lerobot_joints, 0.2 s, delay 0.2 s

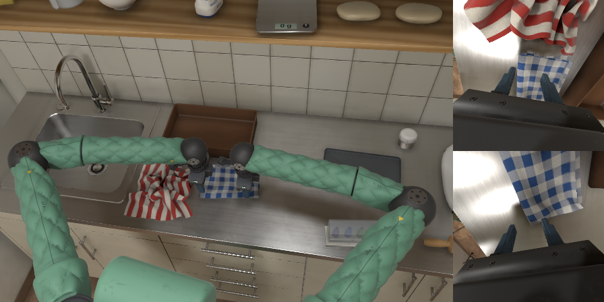R joints 88 37 -90 117 83 -88 -10, 675 -50 81, 9 1 -100, 100 1 9, 53. L joints 99 42 -103 119 -93 80 -12, 674 110 81, 8 0 -100, 100 1 8, 52. Torso joints 676. Base. Camera -120 -258 1351, 58 20 -79, 20 -98 -10
{"right_j1.pos": 88.4, "right_j2.pos": 37.0, "right_j3.pos": -90.4, "right_j4.pos": 117.4, "right_j5.pos": 82.5, "right_j6.pos": -88.0, "right_j7.pos": -9.9, "right_grip.pos": 48, "left_j1.pos": 98.7, "left_j2.pos": 42.3, "left_j3.pos": -102.6, "left_j4.pos": 119.4, "left_j5.pos": -93.0, "left_j6.pos": 79.9, "left_j7.pos": -12.5, "left_grip.pos": 48, "t1.pos": 675.8, "forward.pos": 0.0, "left.pos": 0.0, "turn_left.pos": 0.0}

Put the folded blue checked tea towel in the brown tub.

{"right_j1.pos": 86.9, "right_j2.pos": 36.8, "right_j3.pos": -91.8, "right_j4.pos": 114.7, "right_j5.pos": 80.9, "right_j6.pos": -86.1, "right_j7.pos": -19.7, "right_grip.pos": 48, "left_j1.pos": 96.7, "left_j2.pos": 42.2, "left_j3.pos": -103.6, "left_j4.pos": 119.7, "left_j5.pos": -95.9, "left_j6.pos": 78.8, "left_j7.pos": -6.7, "left_grip.pos": 48, "t1.pos": 675.5, "forward.pos": 0.0, "left.pos": 0.1, "turn_left.pos": 0.0}
